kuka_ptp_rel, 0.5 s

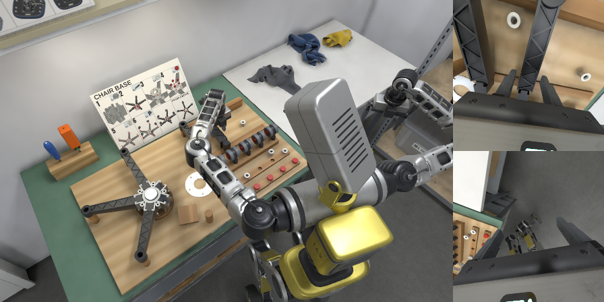R joints 126 89 -101 122 -75 111 -110, 300 -380 258, 0 0 -100, -57 -82 0, 110. L joints 86 22 -93 55 90 -85 51, 584 179 95, 0 0 -100, 31 -95 0, 50. Torso joints 374. Base. Camera -231 401 1124, 55 -18 -81, -31 -95 -1

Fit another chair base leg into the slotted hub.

R: PTP_REL {A1 0.04, A2 -0.03, A3 0.04, A4 -0.01, A5 0.05, A6 0.06, A7 0.03}
L: PTP_REL {A1 -2.16, A2 -0.58, A3 -0.32, A4 -1.21, A5 -0.89, A6 2.08, A7 -0.49}
